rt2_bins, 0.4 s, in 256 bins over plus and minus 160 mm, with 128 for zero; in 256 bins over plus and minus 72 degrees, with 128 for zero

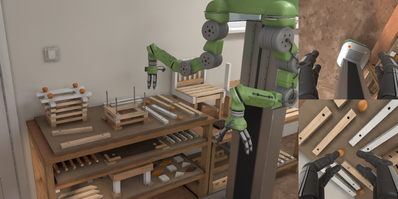R 216 -648 174, 2 0 -100, 60 80 1, 36, tips 19 -26 146, 18 26 146, -18 26 147, -18 -26 147. L 265 190 110, 0 0 -100, 34 -94 0, 126, tips 18 74 147, 18 -74 147, -18 -74 147, -18 74 147. Base. Camera 1238 1080 770, -47 -82 -33, -87 50 1

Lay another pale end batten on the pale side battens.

0 89 114 110 128 129 99 182 128 128 128 128 128 128 128 128 128 128 128 128 128 128 128 128 128 128 0 128 128 128 128 128 128 128 128 128 128 128 128 128 128 128
